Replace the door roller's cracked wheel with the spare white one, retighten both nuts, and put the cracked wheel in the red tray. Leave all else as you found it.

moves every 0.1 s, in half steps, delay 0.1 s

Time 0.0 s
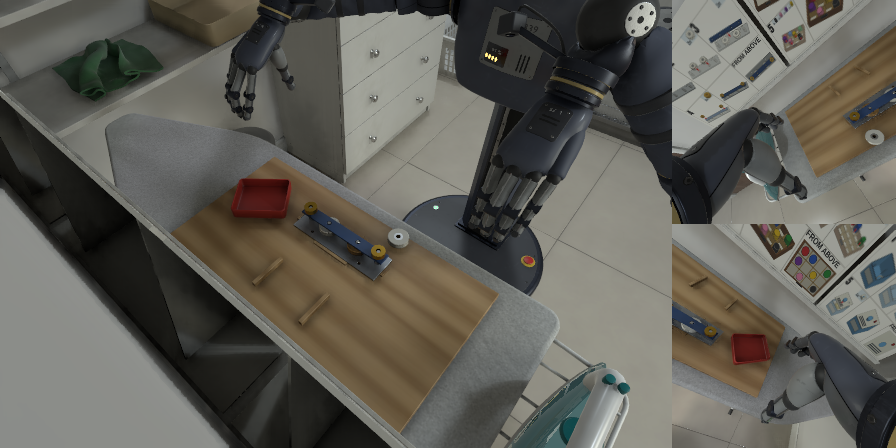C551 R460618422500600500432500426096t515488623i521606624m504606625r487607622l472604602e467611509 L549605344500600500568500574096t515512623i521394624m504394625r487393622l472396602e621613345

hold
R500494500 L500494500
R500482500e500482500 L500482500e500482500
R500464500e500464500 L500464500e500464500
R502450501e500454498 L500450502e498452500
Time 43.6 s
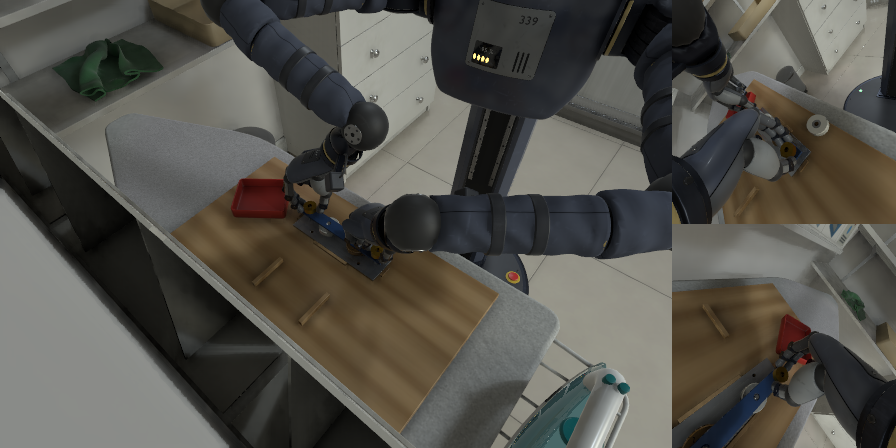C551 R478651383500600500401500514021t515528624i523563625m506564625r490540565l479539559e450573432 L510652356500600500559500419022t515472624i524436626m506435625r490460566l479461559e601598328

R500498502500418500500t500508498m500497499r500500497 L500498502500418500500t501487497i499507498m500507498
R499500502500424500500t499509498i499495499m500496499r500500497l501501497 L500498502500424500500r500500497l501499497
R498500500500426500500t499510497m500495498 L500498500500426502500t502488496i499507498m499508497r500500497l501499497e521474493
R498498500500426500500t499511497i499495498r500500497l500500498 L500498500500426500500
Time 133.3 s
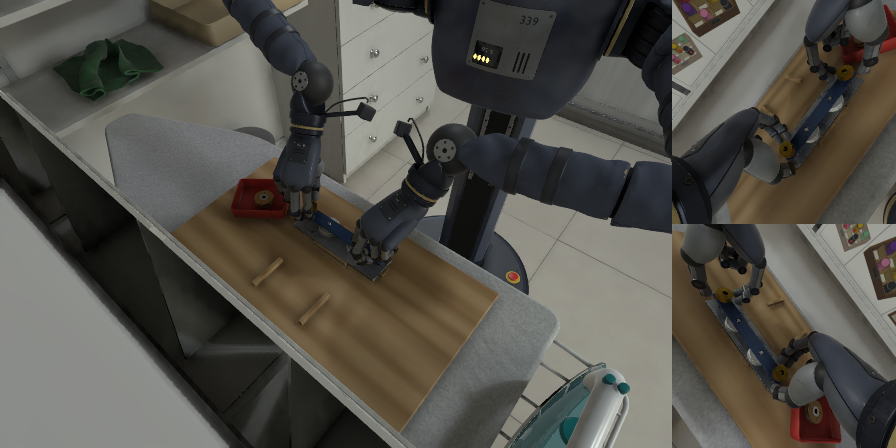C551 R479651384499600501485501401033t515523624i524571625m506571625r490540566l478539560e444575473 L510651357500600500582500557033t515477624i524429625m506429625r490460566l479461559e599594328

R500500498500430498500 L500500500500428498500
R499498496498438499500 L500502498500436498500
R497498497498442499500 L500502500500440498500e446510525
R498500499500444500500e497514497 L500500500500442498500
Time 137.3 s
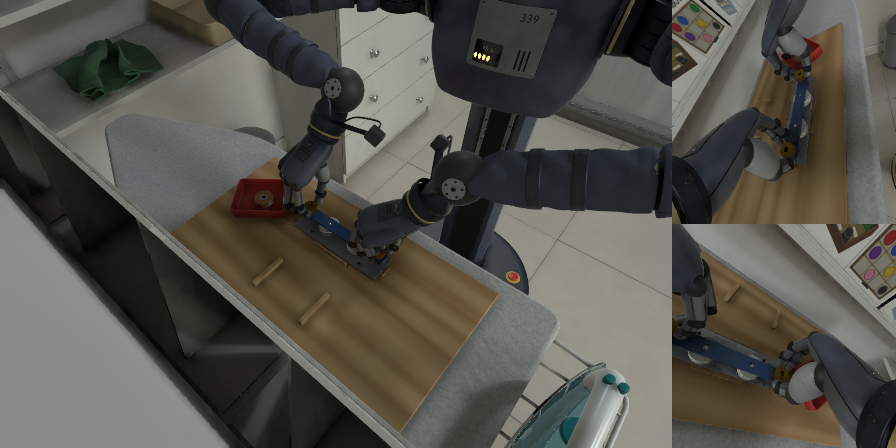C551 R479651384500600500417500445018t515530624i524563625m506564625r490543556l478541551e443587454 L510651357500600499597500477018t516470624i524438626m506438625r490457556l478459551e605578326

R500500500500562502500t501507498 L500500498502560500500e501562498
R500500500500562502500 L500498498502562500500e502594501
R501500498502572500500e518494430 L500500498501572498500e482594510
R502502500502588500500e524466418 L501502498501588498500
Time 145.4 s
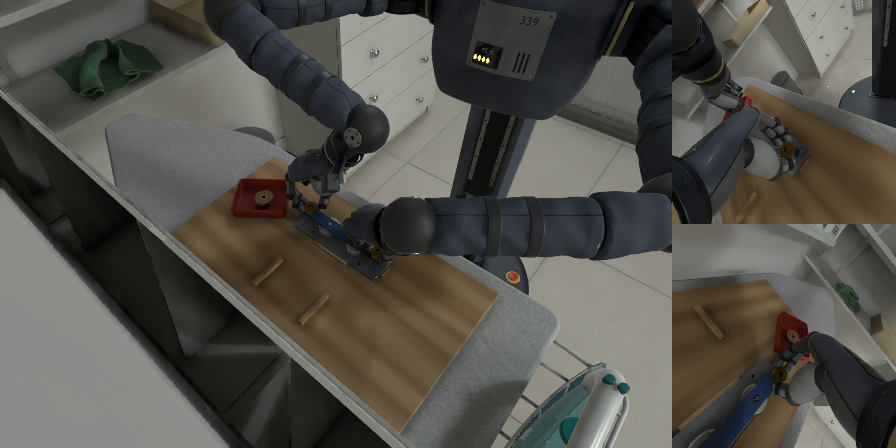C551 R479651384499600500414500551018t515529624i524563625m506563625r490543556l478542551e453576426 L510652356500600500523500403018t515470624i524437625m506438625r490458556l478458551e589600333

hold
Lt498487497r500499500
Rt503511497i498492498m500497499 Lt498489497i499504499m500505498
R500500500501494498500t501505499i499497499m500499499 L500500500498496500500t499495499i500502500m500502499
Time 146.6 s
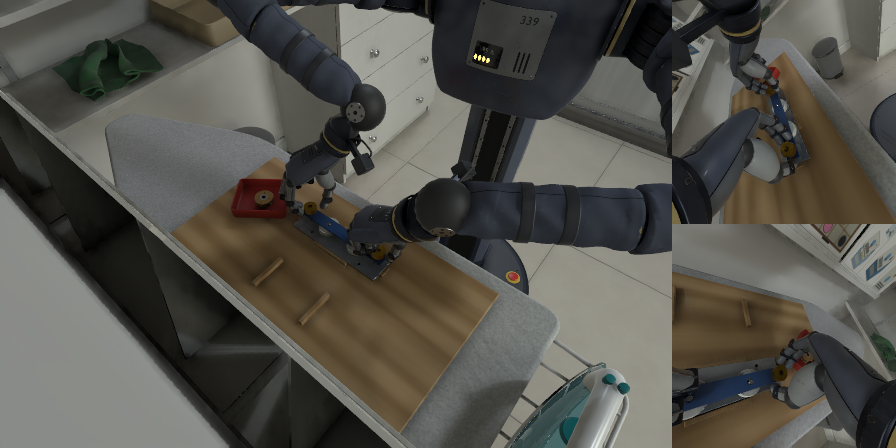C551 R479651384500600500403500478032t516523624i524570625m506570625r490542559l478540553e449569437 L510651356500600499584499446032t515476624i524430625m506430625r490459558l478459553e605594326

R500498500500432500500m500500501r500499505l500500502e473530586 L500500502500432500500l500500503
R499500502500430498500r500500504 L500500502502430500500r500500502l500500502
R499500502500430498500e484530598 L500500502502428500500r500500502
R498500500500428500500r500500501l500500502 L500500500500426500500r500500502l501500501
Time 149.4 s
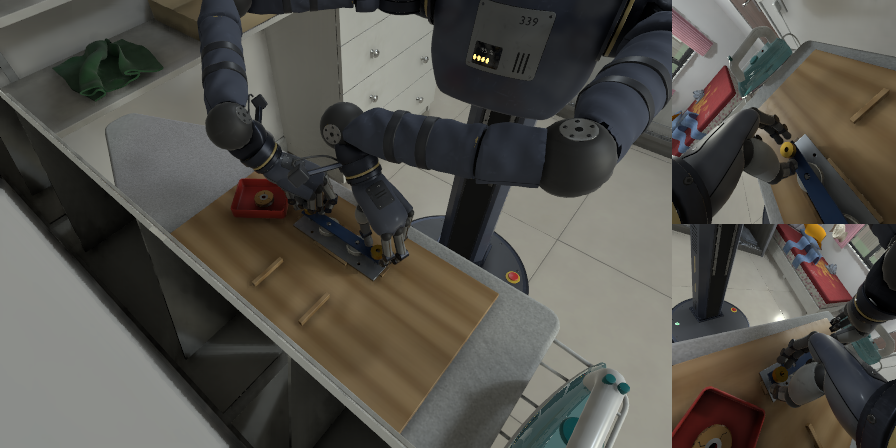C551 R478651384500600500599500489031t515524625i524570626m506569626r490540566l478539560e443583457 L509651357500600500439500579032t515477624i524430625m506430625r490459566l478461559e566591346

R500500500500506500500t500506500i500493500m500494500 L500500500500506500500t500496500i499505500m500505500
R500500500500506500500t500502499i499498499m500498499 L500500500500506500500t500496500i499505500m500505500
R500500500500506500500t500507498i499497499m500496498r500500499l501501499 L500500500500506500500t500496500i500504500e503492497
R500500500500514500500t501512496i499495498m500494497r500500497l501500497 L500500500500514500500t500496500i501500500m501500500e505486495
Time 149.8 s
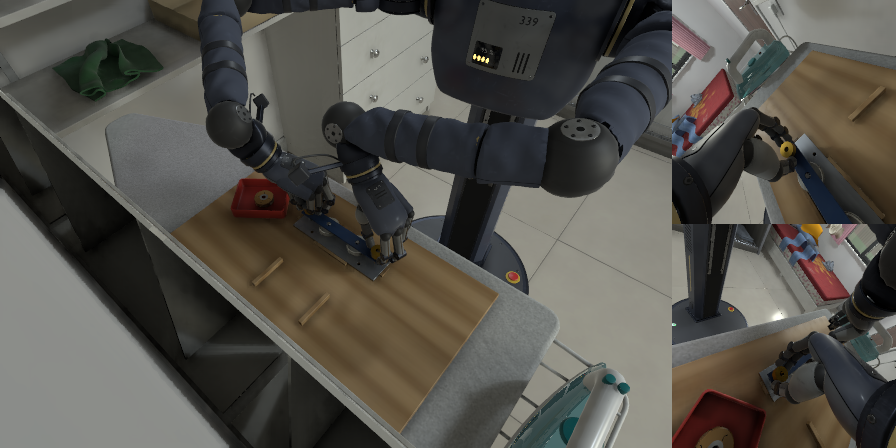C551 R478651384500600501599500485021t515528625i524564625m506565626r490540566l478539560e443583458 L509651357500600500442500582021t515472624i524436626m506436626r490459566l478461559e566591346

R500500500499550502500t501514496i499493498m500493497l501500497 L500500500500550500500t500497499i500502499m500502499e520492481
R500498502499584502500i499494498r500500497l501500497 L500500500500584500500t500492498i499505499m500505498r500500498l501500498e545504463
R500498502500592500500r500500497l501500497 L502500501500592500500t501487496i498507498m500509497r500500497
R500498500500586500500m499492497r500500497 L502500501500586500500t500487496m500508497l501499497
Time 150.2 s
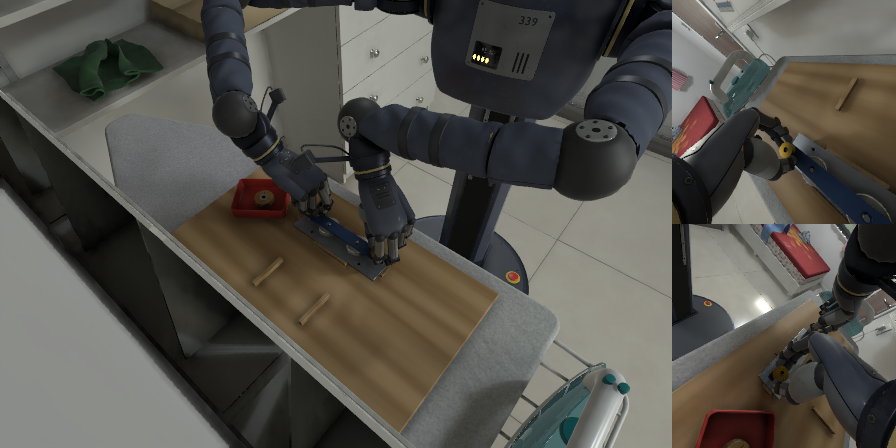C551 R478651384499600500584501446018t514531624i524563625m507565625r490540562l479539556e443582470 L509651357500600500481500598019t516471624i524437625m506436626r490459565l479461558e573590340

R500500500500580500500r500500497l500500498 L502500500500578500500t499486496i499507498m500508497r500500497e557492462
R500500500498574500500 L502500500500572500500r500500497l501500498
R500500500500570500500r500501497l500501498 L504500499500568502500l500500498
R500498502500568500500e502510518 L503500497500568502500r500500497l500500498
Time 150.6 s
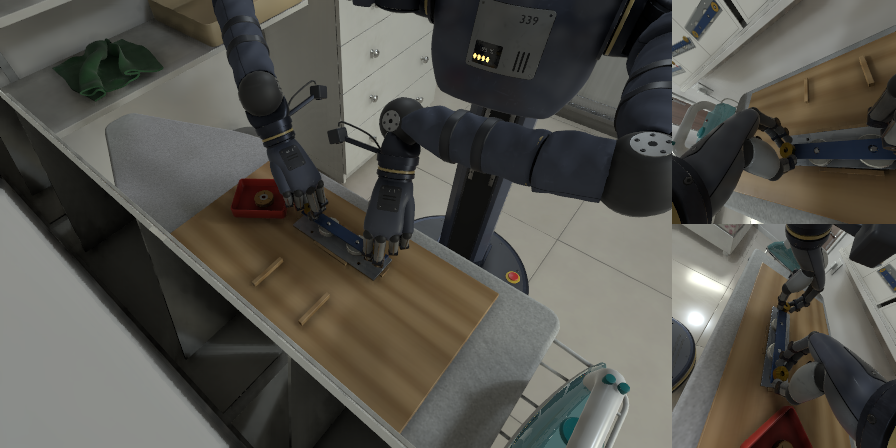C551 R479652384500600500542501409018t515531624i524563625m506565625r490540559l479539554e444580478 L509652357500600500537500593018t517470624i524438625m506437625r490459561l479460555e584588333

R500500502500570500500 L501500498500570500500
R500500500500572502500r500501499l500501499 L501500498500570500500t498486496r500499497l500499498
R500500500500574502500 L503500497500572500500e559478478
R500500500500584502500 L503500497502582500500
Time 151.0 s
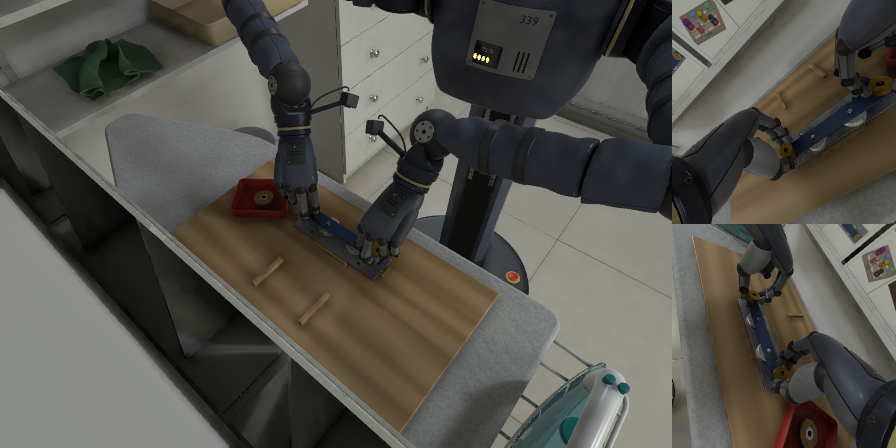C551 R479652384500600501492501400018t515531624i524563625m506565625r490541557l479541552e443583476 L509652357500600500578500563018t517470624i524438625m506437625r490459558l479459553e596584328

R498500500500594500500r499501499l500501499 L503500497502592500500r500499498l500499499
R500498498500586500500e495506419 L501500496502584500500e539474491
R500498498500572502500 L501500496500572502500
R498500500500566502500r500502499 L501500496500564502500
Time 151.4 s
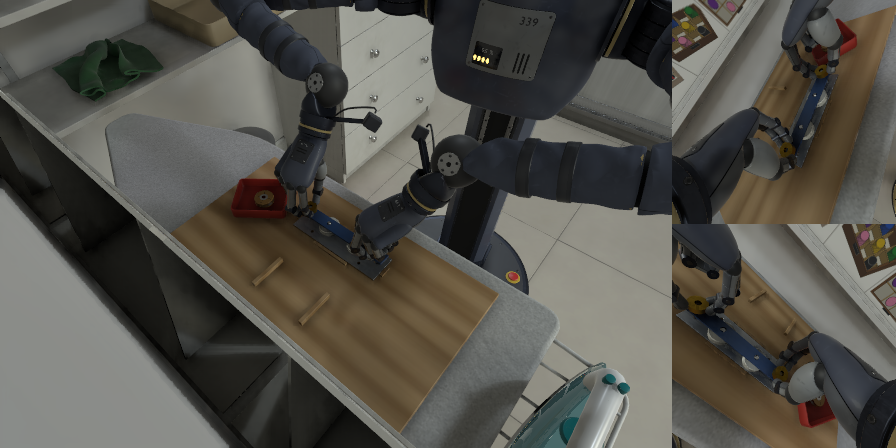C551 R479651384501600500436500423018t515531624i524563625m506564625r490542556l478542551e443586461 L510651357501600500600499506018t517470624i524437625m506437626r490458556l478458551e604579326

R498500500500564500500e507504426 L501500496502562500500
R500500500500562500500 L499500496502560500500e503526497
R500500500502562501500 L497500497500560500500t497488496r499499500l500500499e501564498
R500500500502564501500e515514435 L499500496502564500500e497588503
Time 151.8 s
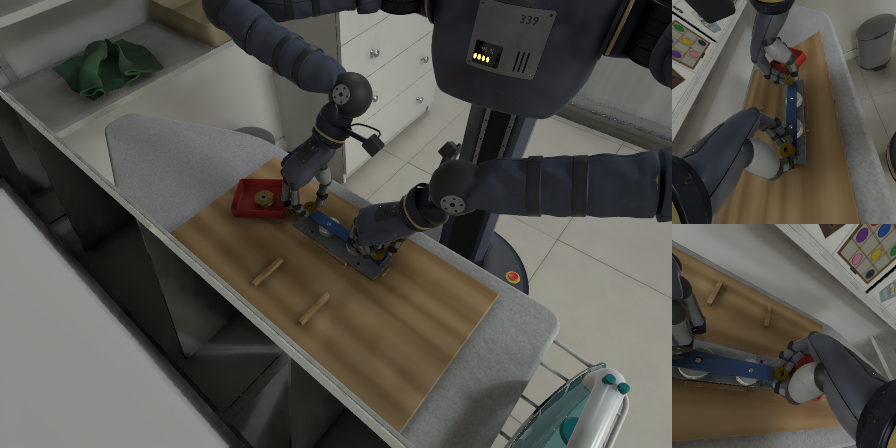C551 R479651384500600499408500460018t515530624i524563625m506564625r490543556l478542551e445587446 L510651357500600499592500461018t517470624i524437625m506436626r490458556l478458551e605584326

R500500500502576500500e520490428 L500500498502576500500e478592511
R500500500502590500500 L499500496502590500500
R498500500500600500500 L500500498500600500500
R498500500500602500500 L498500499500602500500
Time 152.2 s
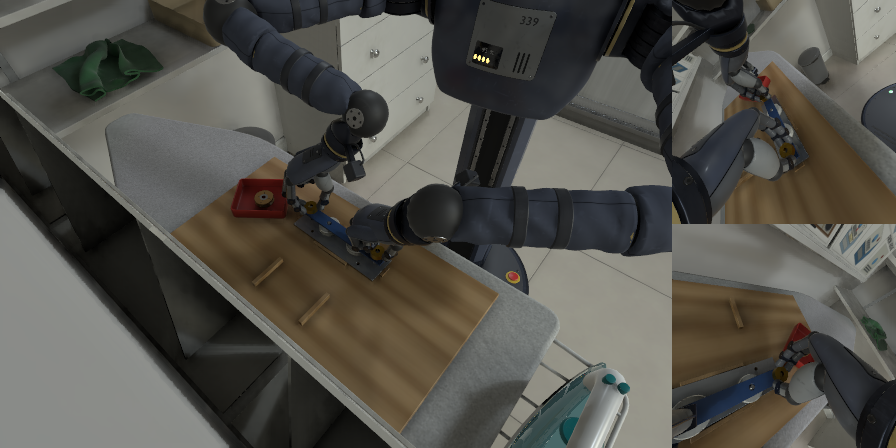C551 R479651384500600500402500519018t514530624i524563625m506564625r490543556l478542551e449589433 L510652357500600500555500416018t515470624i524438625m506436626r490457556l478458551e596598329

R498498500500572502500e533386439 L498500500501572498500e446506525
L498500500501532498500
R498496500500510500500
hold
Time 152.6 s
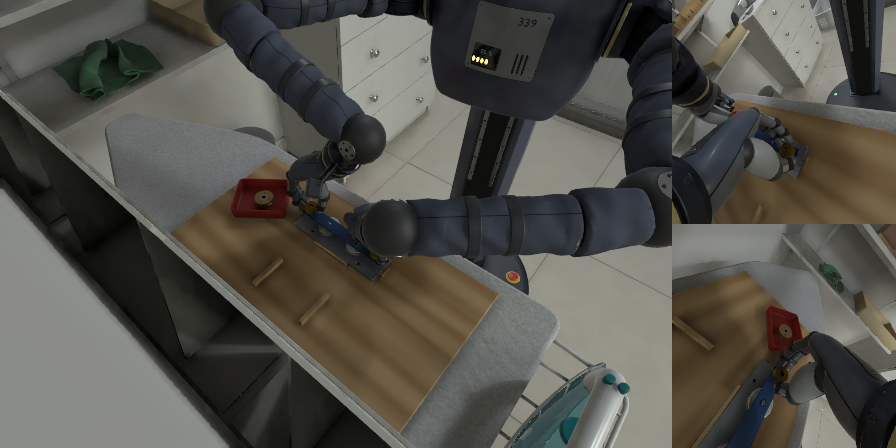C551 R479651384499600500418499557018t514530624i524563625m506564625r490543556l478542551e454575425 L510652356499600500516500401018t515470624i524438625m506436626r490457556l478458551e588599333

Lt500491497i499503499m500507497
Rt502511497i499495499m500494498 Lt500492498i499502499m500506498
R500498500500494500500t501505499i500498500m500498499 L498500500500494500500t500497499i500501499m500502499
R498500500500486500500t500499500i500501500m500501500 L498500500500486500500t499500500i501500500m500499500
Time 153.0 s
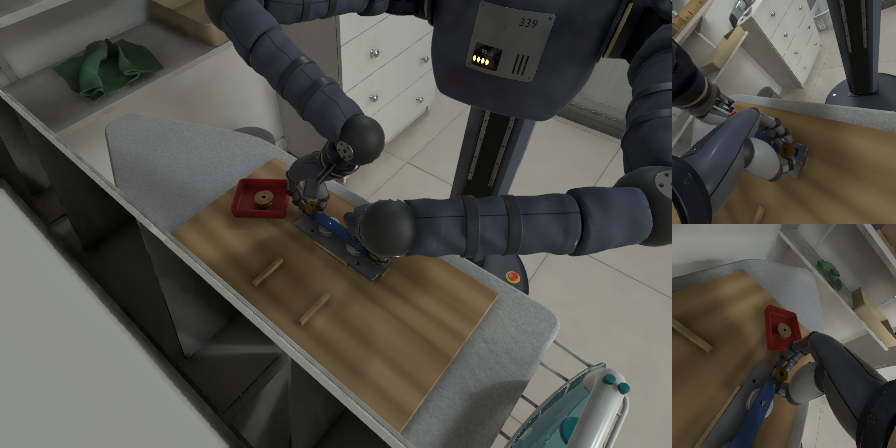C551 R479651384500600500418500557018t514530624i524563625m506564625r490543556l478542551e454575425 L510652357500600500516500401019t515471624i524438625m507436626r490457556l478458551e588599333

R498500500500456500500t500498500i500502500m500502500 L498500500500456500500t499501500i500499500m500498500
R498500500500422500500t500497500i500503500m500503500e488478527 L500500500500420500500t500502500i500497500m500497500e569488471
R500500502500406500500t500497500i500505500m500504500 L502500500500404500500t500504500i499496500m500496500
R503498503500406500500t500496500i500505500m500504500r500498504l500499503 L502498501500406500500t500505500i500493500m500495500r500501502l500501503e566464476
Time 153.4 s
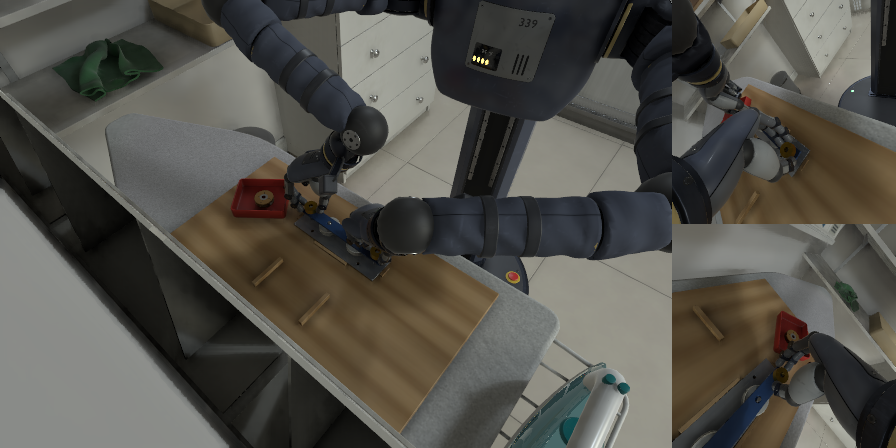C551 R478652383500600500402500520025t514526624i524566625m505567625r490543556l478542551e451571431 L510652356501600500554500416024t515473624i524435625m507433626r490457556l478458551e600597328

R503500503500412500500i500504500m501503500 L500498502500414502500i499493500r500502506
R499500502500424500500r500498507l501498506 L499498502500426502500i500496500r500501505l501502506e528450489
R498500500500432498500r500500504l500499503e478508573 L500500502500432500500i500499500l501501503
R500500500500434498500i500501500m500501500r500500504l500500503 L502500501500434500500i500501500r500500502e503454497
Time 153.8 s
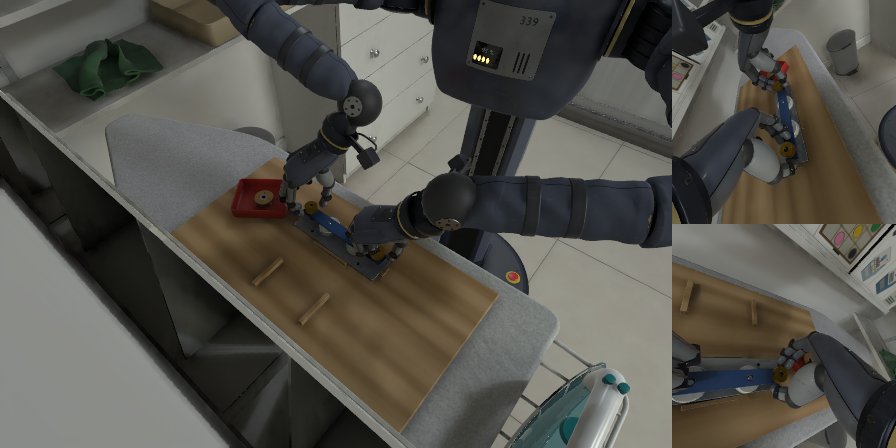C551 R479651384500600501406500466032t514523624i524570625m506570625r490541560l478540554e448570440 L510652357500600500590500456034t514477624i524428625m507429626r490459561l478460554e606590326

R500500502498434500500l500500502e479528587 L502500501500434500500r500500502l500500502
R500498502498434500500r500500502 L500500502500432500500
R499500502500430498500 L498500500500426500500r500500502
R498500500500418498500r500499501l501500501 L498500500500416500500r500500502l501500502
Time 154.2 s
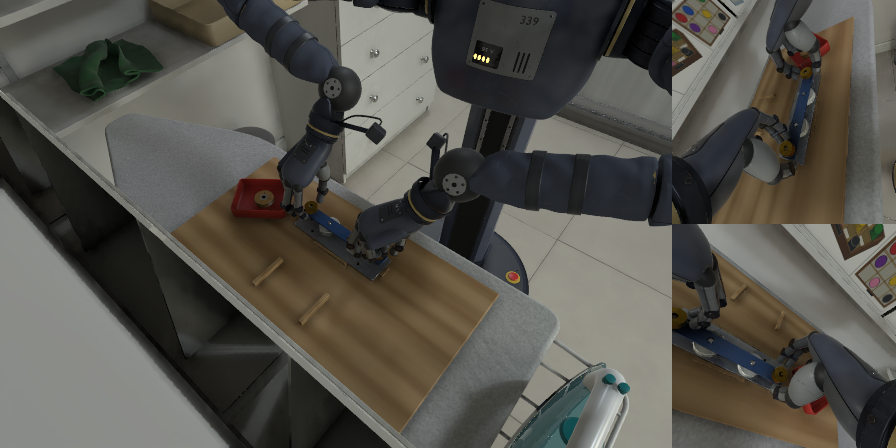C551 R479651384500600501438500421033t514523624i524571625m506571625r490541565l478540558e443574462 L510652357500600500600500509033t514477624i524429625m507429626r490459563l478461558e605585326

R498502500500410498500r500499501 L498498500500408500500e448522514
R500500500500416498500 L498498500500416500500r500501501
R498498500500428498500l500499501 L498500500498426500500e441512520
R500500498500434498500 L500502498500432500500r500501501
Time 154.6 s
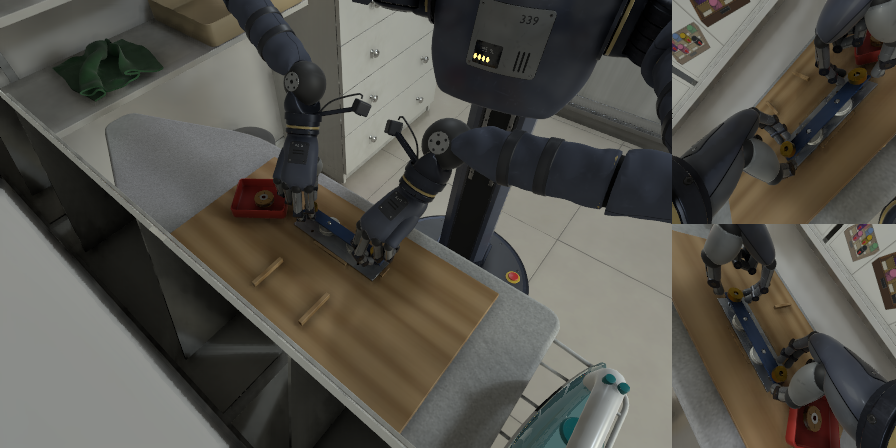C551 R479652384500600501488501401033t514523624i524571625m506571625r490540566l479540559e444574473 L510651357500600501580500560033t514477624i524429625m507429626r490459565l479461559e597589328

R500500498498440499500 L501500498500438498500
R498498499498444500500e501498498 L502500500500444498500
R498498499500446500500e498518499 L500500502500446498500e453512526
R500500500500444500500e495534495 L499502502500444498500
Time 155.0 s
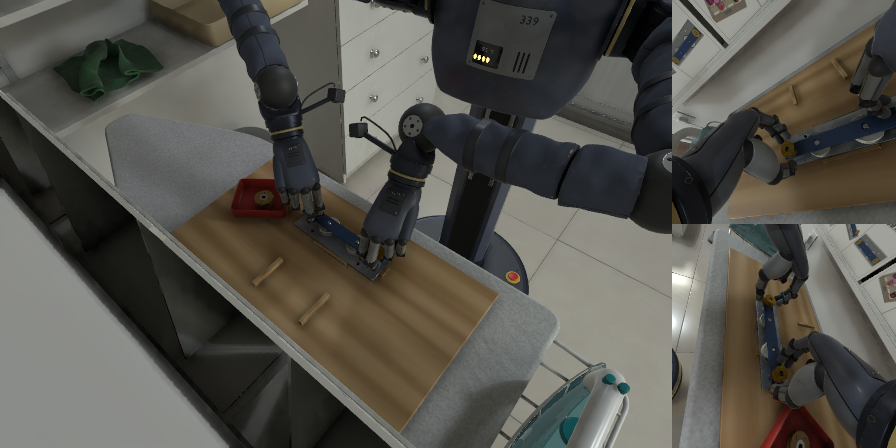C551 R478651384500600500537500407033t514523624i524571625m506571625r490540566l479539560e444573474 L510651357499600500541500591033t514477624i524429625m507429626r490460566l479461559e585593333

R500502500500436500500e493544489 L498500500500436498500e450510530
R500500500500428500500e495548477 L500502500500428500500e444486534
R500500500500418498500 L500500500500420500500e445484536
R500500500500406498500 L500498498500410498500
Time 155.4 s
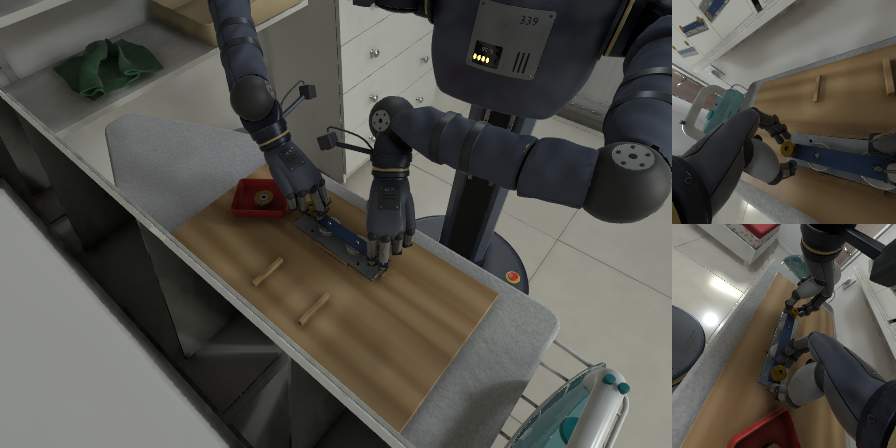C551 R478651384499600501571501430033t514523624i524571625m506571625r490540566l479539560e443580472 L510652357500600500500500600033t514477624i524429625m507429626r490460566l479461559e576593338

R501498498500414498500 L500500500500416498500e455504537
R501498498500450500500 L500502500500452500500
R502500500
L502498501500498500500
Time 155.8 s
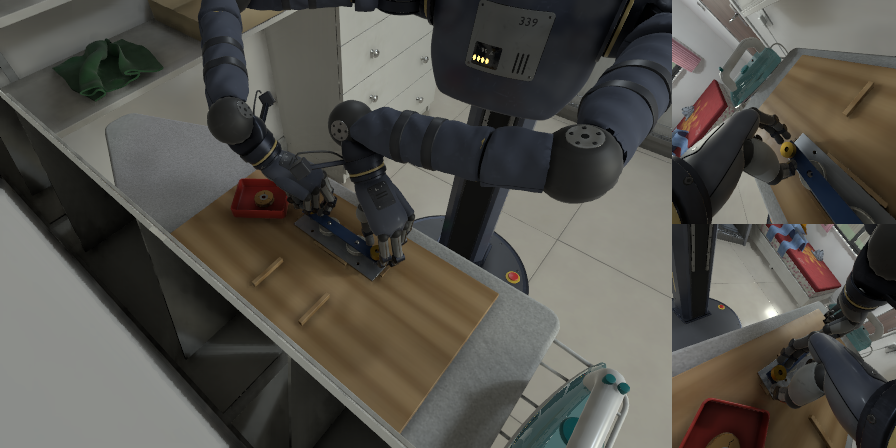C551 R478651384500600500598500478033t514523624i524571625m506571625r490540566l479539560e443582460 L509652357500600500448500586033t514477624i524429625m507429626r490460566l479461559e567593345

hold
L500500500
hold
hold
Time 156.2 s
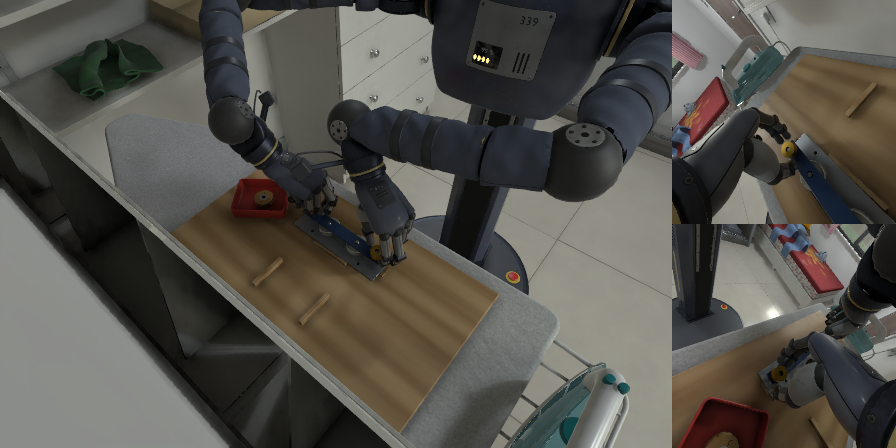C551 R478651384500600500598500478033t514523624i524571625m506571625r490540566l479539560e443582460 L509651357500600500448500585033t514477624i524429625m507429626r490460566l479461559e567593345

hold
R500500500
hold
hold
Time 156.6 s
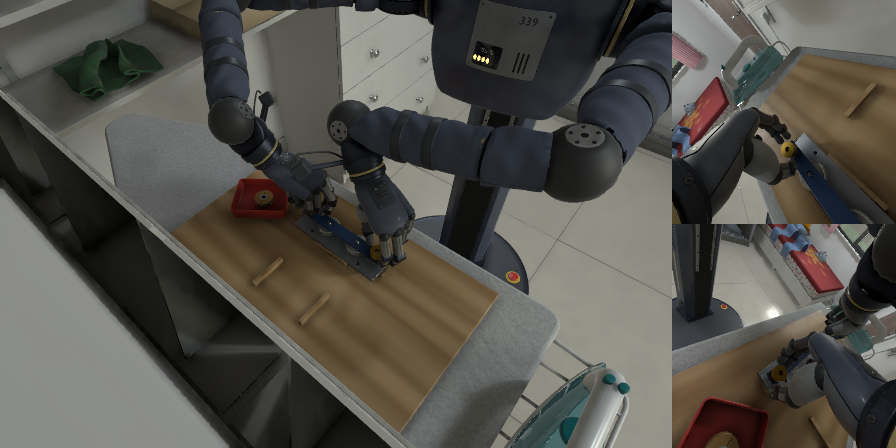C551 R478651384500600500597500478033t514523624i524571625m506571625r490540566l479539560e443582460 L509651357500600500448500586033t514477624i524429625m507429626r490460566l479461559e567593345

hold
R502500500500502500500t501502500i500498500m500498500 L500500500500502500500t501499500i500501500m500503499
R502500501500504500500t501505500i500491500m500495500 L500500500500504500500t501491500i500509500m500506499
R502500501500504500500i500496500 L500500500500506500500m500505500
R500500502500504500500t500504500i500495500m500495500 L500500500500506500500t500497500i500504500m500504500
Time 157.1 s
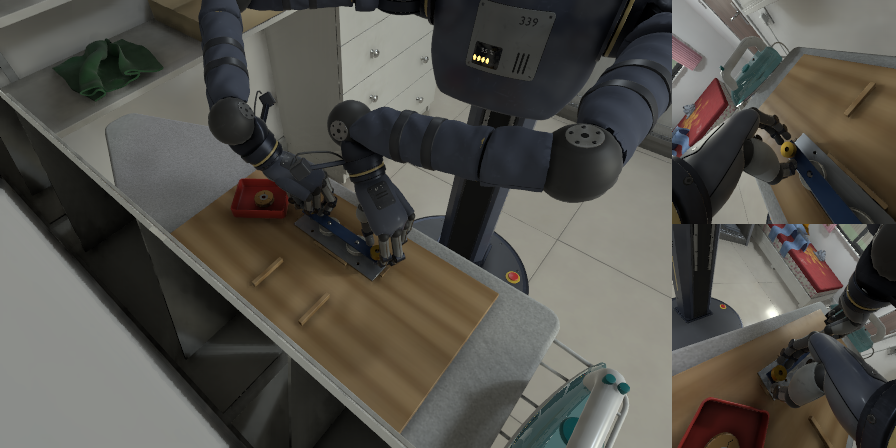C551 R479652384500600500597500476026t515526624i524566625m506568625r490540566l479539560e443582461 L509652357500600500450500587024t515473624i524434625m507433625r490460566l479461559e567593345

R500500500500506500500t500504500i500496500m500495500 L500500500500506500500t500502500i500499500m500504500
R500500502500516500500 L500500500500514500500t500497499i499503499m500501499r500500499
R500500502500548500500t500501500i499499500m500499500 L502500500500548500500t501491498i499506499m499503499r500500497l500500498
R500500502500582500500t501507498i499497499m500498499r500500499l500500499 L502500500500580500500t500493499i499505499m499502499
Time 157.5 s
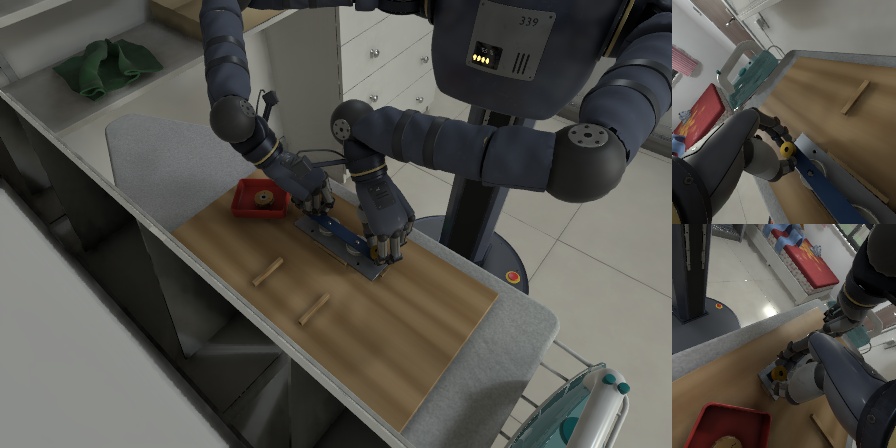C551 R479652384500600500594500466021t515528625i524564626m506564626r490540566l479539560e443582465 L509652357500600500459500591021t515471624i524436625m507436625r490460566l479461559e570591343

R500500502500588500500t502512497i499494498m500495498r500500497l501500497 L502498501500588500500t500492498m500503499r500500497l501500497
R500498502498580500500t502513496i499493497m500493497e506488552 L502498501500580500500t500491498i500504499r500500497
R500500500498572500500t502513497i499492498m500491497r500500497l501501497 L502500500500572500500t500490497i499506498m500504498l501499498e552492467
R502498500500568500500r500500497l501501497 L500498500500568502500t499489497i499507498r500500497l500500498
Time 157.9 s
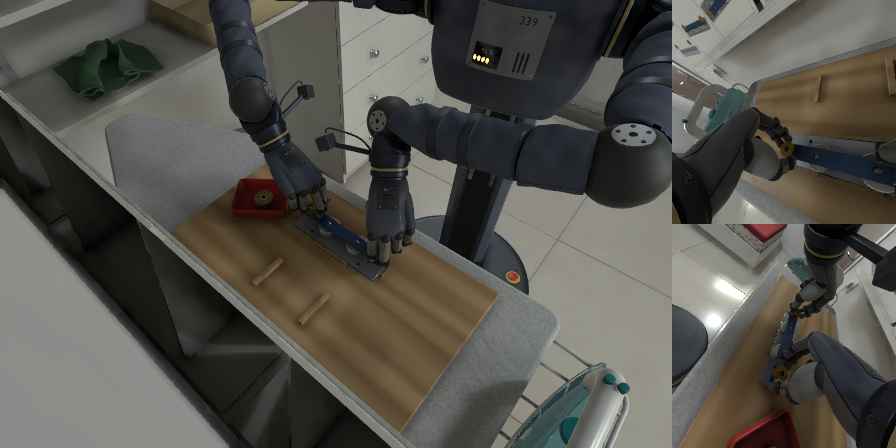C551 R479652384500600501563501423018t515531624i524563625m506564625r490540563l479539557e443581474 L509652357500600500512500599019t516470624i524436625m506436625r490460562l479461556e577587337

R502498500500566500500m499492497e503514520 L500498500500566502500m500505498l500500498
R502500500500566500500t502513496r500500497l500500498 L502498500500566500500t499488496i499508498r500499497l500500498
R500500502500570500500 L502498500500568500500t500489497i499507498r500499497l500499498e556484475
R500500500500574502500r500501497l500500498 L500498498502570500500t500488497i499508498l500499498
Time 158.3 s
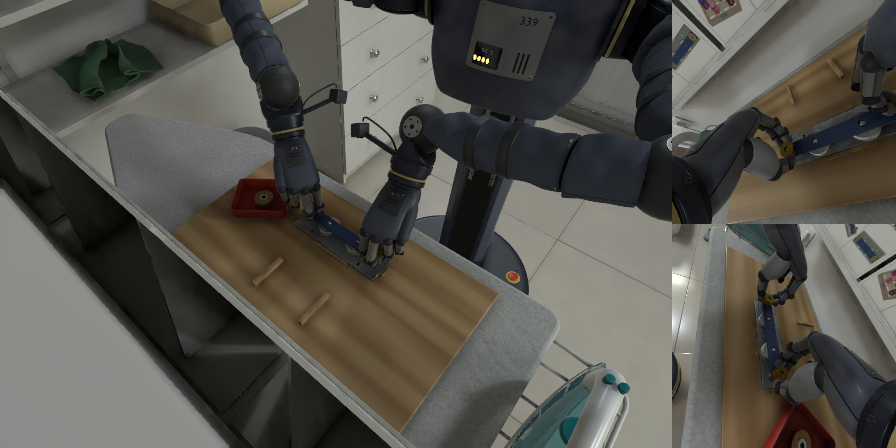C551 R479652384500600501513500401017t514530624i524562626m506563625r490540560l479540554e444582479 L510652357501600499563500578018t515469624i524436625m506436624r490460559l479460553e591585330

R502498500500578502500 L500498498502576501500m500506498r500499498l500499498
R502500500500584500500 L502500500502584501500e559482482
R500500500500590500500r499501499l500501499 L502500500500588500500i499507498r500499499l500499499
R500498500500584502500 L502500500500580500500
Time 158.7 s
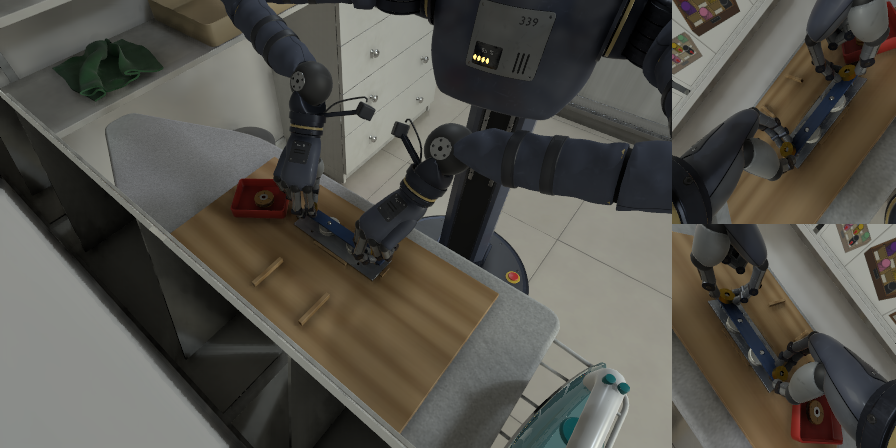C551 R479652384500600500464501407017t515530624i524562626m506563625r490541557l479540552e443584472 L510652357500600500593500538018t515469624i524437625m506436624r490459556l478459551e601582327

R502500500500572502500 L502500500502570501500
R502500500500564502500r500501499l500501499 L500500500502564500500r500498500
R500498500502562500500 L500500498502560500500
R500500500502562500500e510506430 L500500498500560500500
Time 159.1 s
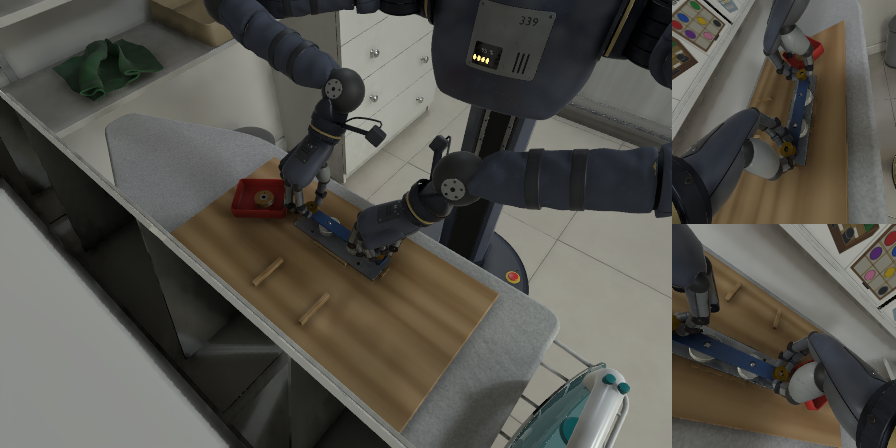C551 R479652384500600499417500444017t515530624i524562626m506563625r490542556l478541551e444588453 L510652357501600499598499479018t515469624i524437625m506436625r490457556l478458551e604578326

R500500500502562501500 L500500500500562502500t500492498i499505499m500503500
R502498500502564501500e517504432 L498498500500566502500m500503499e495598503
R502500500502580500500e523480423 L500500500500582500500t500490497i499506498m500504498e477610514
R501500498502596500500 L502502500500596500500t500490497i499505498m500503498
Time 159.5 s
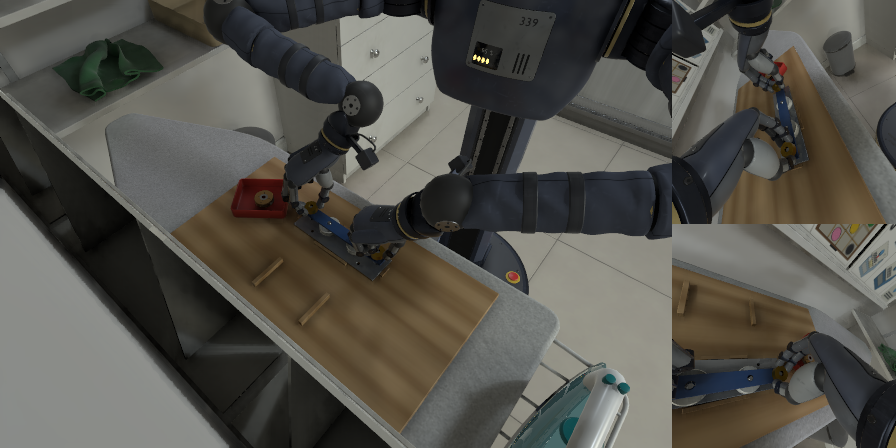C551 R479652384500600500401500488017t515531624i525563626m506563625r490542556l478542551e447587438 L509652356500600500578500437019t515470624i524437626m506436625r490456556l478458551e602595327

R500500500502602500500 L500500500500604500500t501489497i499506498m500504499
R500500500502594500500 L498500500500596500500t501488497i499507498m500505499
R498500500500558500500e529388448 L499500502500558500500m500506498e452504522
R500498500500522502500 L500500502500522500500
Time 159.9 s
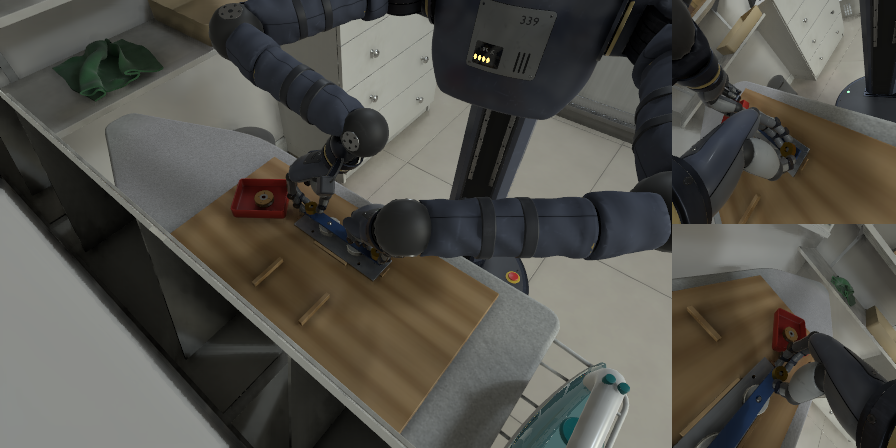C551 R479652384500600500413500549017t515530624i524562626m506563625r490542556l478542551e451589430 L510652356500600500525501403018t515470624i524437625m506436625r490456556l478458551e590600332

Lt500486496m500504499
L500500500t500489497i498505499m500503499
Rt503513496i498492497r500501500 Lt500491498m500502499
Lm500503499
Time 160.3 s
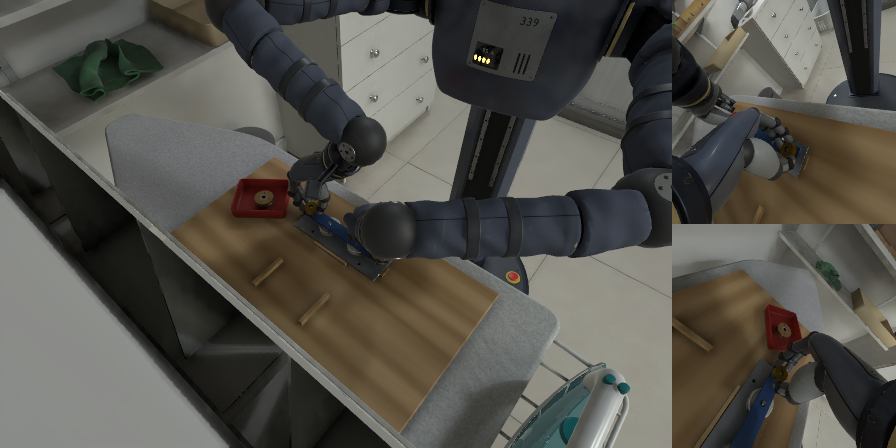C551 R479652384499600500418499557017t515530624i525563626m506563625r490542556l478542551e454575425 L510652356500600501516501401018t515470624i524437625m506437625r490456556l478458551e588600333

Lt501490497i499506498
R500498502 Lt501488497m500504499
Lt501491497i499505498m500503499
hold
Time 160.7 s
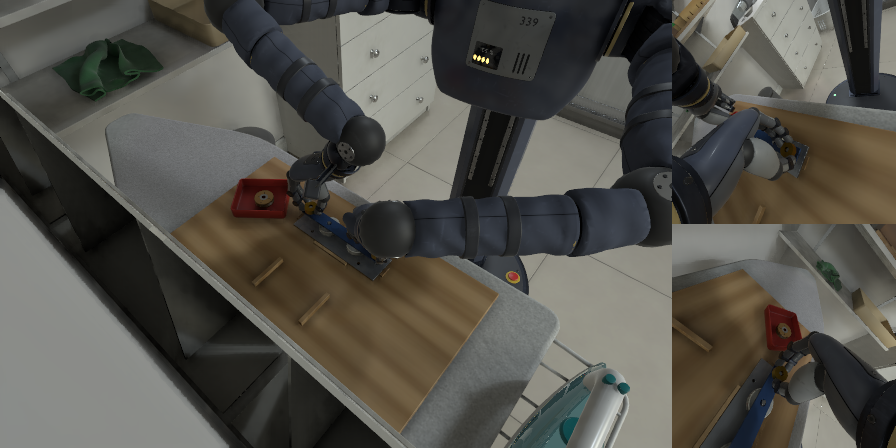C551 R479652384500600500418499557017t516530624i524563625m506563625r490543556l478542551e454575425 L509652356500600501516501401018t515470624i524437625m506436625r490456556l478458551e588600333

hold
hold
R502496500500494500500t501509498i499494499m500496499 L500500500500494500500t500494499i499504499m500502499e505492497
R502496500500482500500t500503500i500498500m500499500 L500500500500482500500t500498500i500501500m500501500
R500498502500448498500t500499500i500501500m500501500 L500500500498448500500t500501500i500499500m500499500
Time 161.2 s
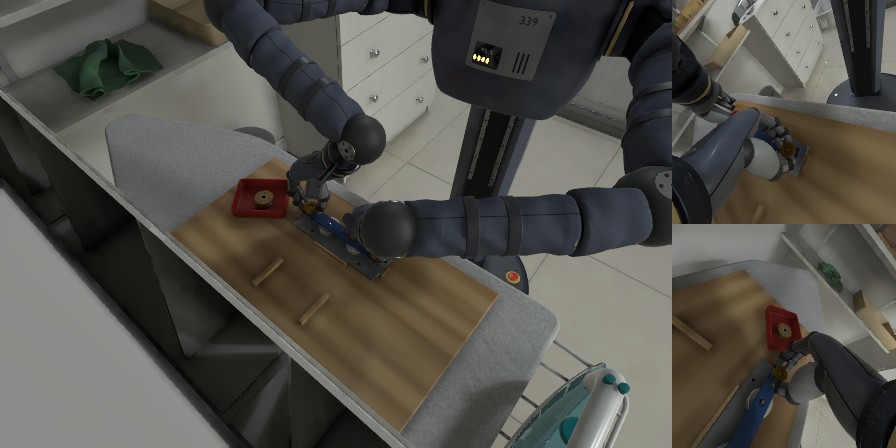C551 R479652384500600500415500552018t516530624i525564626m506563626r490543556l478542551e453575425 L509652356500600500521500402020t515471624i524437625m506436625r490456556l478458551e589599332

R500498502500416498500t500498499i500502499m500502499 L502500500498414500500t500502500i500498500m500497500
R502498501500406500500t500497499i500503499m500503499e482478545 L504500499500404500500t501503500i500497500m500496500e578482471
R502498501498408500500t499496500i500505500m500505500 L502498501500408502500t501504500i500496500m500495500e564460477
R500500500498416500500t499495500i499506500m500506500r500500503l500499501 L500498502500416502500t500504500i500495500m500496500r500500503l500501501e545448483
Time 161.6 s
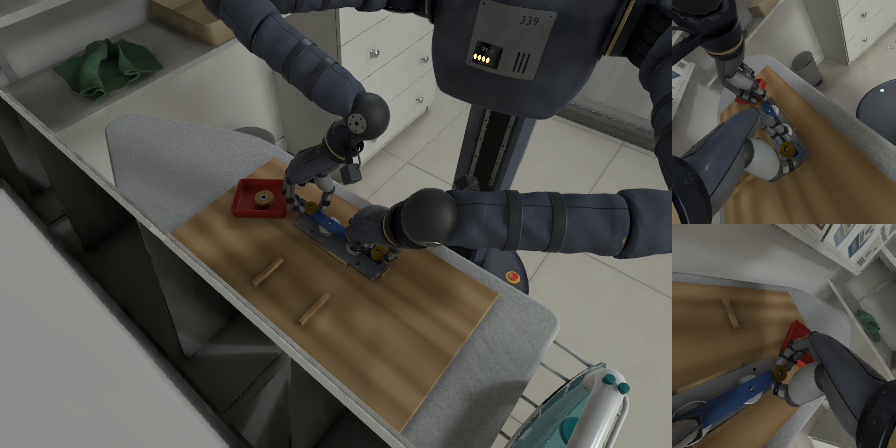C551 R479651384500600500400500491026t516527624i525567625m506567625r490543556l478542551e450571434 L510652356500600499576499435027t515474624i524433625m507432625r490456556l478458551e603595327

R499500502500424500500i499504500r500499504l501498505 L499498502502424501500t500503500r500502506l501502505
R500502502500428500500t499498500m501502500r500498507l500499504e477510577 L500500502502428500500r500504505l500502504e517474494
R500500502500428500500l500499503e476530592 L500500502500428500500r500502505l501501506e508498498
R500500502500428500500r500500503l501498503e478534600 L500500500500426500500r500500502
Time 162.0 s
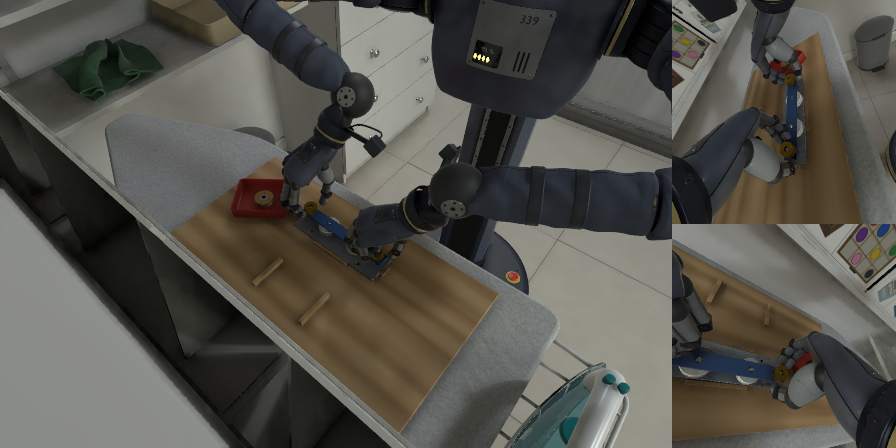C551 R479652384500600500416500445033t515523624i524571625m506571625r490541562l478540555e446570445 L510652357500600500597500477033t515477624i524429625m507429625r490459562l478460555e607589326

R498498500500426498500r500500502 L500498500500424500500r500500502l501501504
R498500500500418498500r500500502l501499502 L498498500500416500500r500500502l500500502
R498500500500410498500 L498500500500408500500l500500501
R498500500500414498500r500499501l500501501 L498500500498412500500r500500502
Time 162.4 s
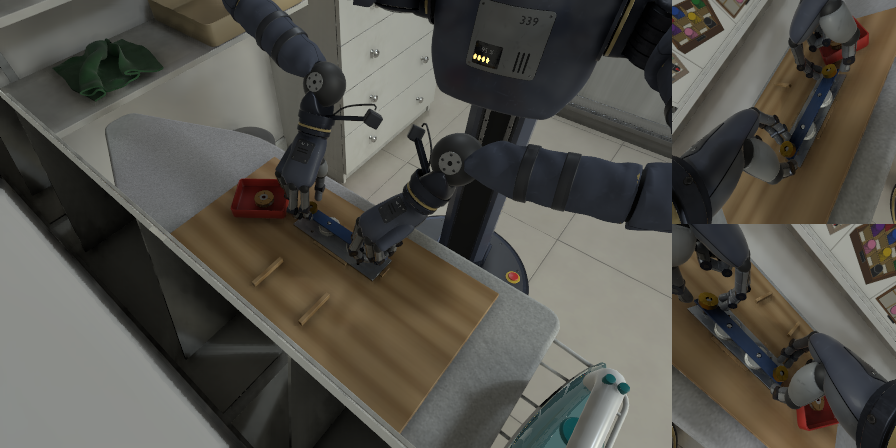C551 R479651384500600501469501405033t515523624i524571625m507571625r490541565l479538558e443575470 L510652357500600501591500542033t515477624i524429625m507429625r490459565l479461560e602593327

R498500500498424499500r500499501e506488544 L498500500498422500500
R498500500500432498500l500501501 L500500500500430498500
R498500499500436498500 L502500500500434498500e442510524
R498498499500440498500l500500501e501490498 L502502500500440498500
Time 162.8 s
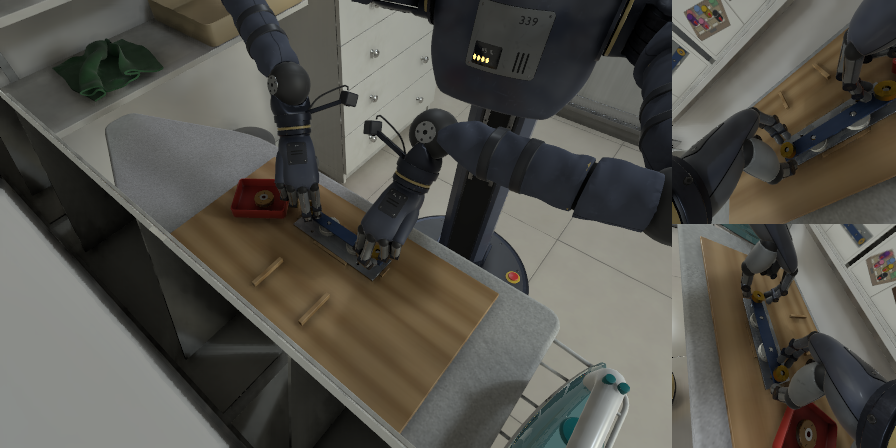C551 R479652385500600501521501402033t515523624i524571625m507571625r490540566l479539559e444572475 L510651357499600500557500582033t515477624i524429625m507429625r490460566l479461560e591597331

R498498499498444500500e498514500 L500502500500444498500
R500500500500444500500e495532497 L499502502500444498500
R500502500500438500500e493540489 L499500502500438498500e447496529
R500500500500428500500e493546477 L500500500501428498500e439466531
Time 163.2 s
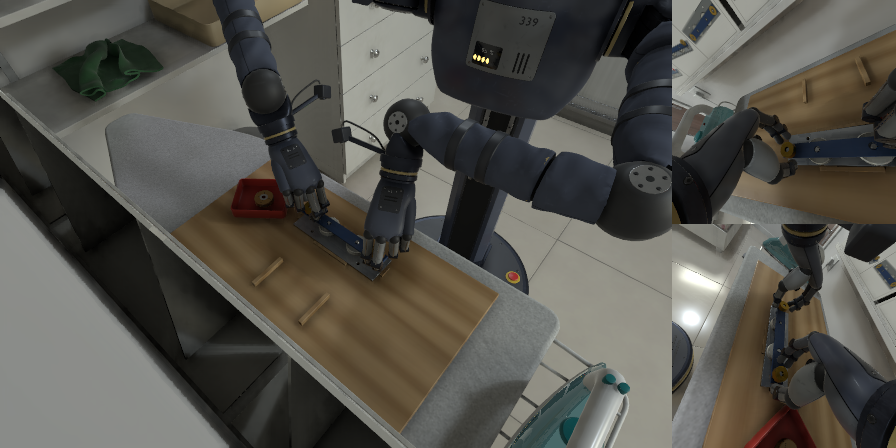C551 R479651384499600501559501419033t515523624i524571625m507571625r490540566l479539560e444577474 L509652357500600500517500599033t515477624i524429625m507429625r490460566l479461560e581599337

R500500500500426498500 L500500498500426498500e442462532
R502498500500450498500e496526474 L500500500500452500500
L500498500500482500500
hold
